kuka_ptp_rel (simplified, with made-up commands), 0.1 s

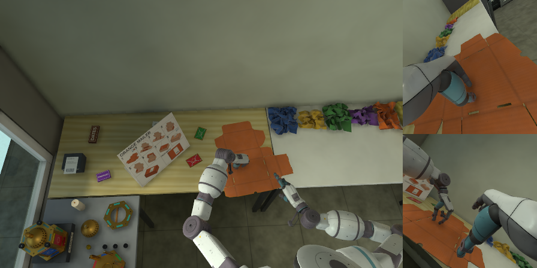R joints 35 58 -58 137 -37 -55 84, 560 -122 966, 69 17 -70, 68 16 71, 86, tips 21 -14 152, 22 129 153, 8 55 93. L joints 68 25 -55 72 79 -67 -51, 772 35 824, 0 0 -100, -16 99 0, 10, tips 21 -37 153, 23 -79 155, 8 -55 93. Torso joints 514. Base. Camera 130 401 2578, 47 -8 -88, -20 -98 -1

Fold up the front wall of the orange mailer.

R: GRIP(85.2)
L: GRIP(20.3)
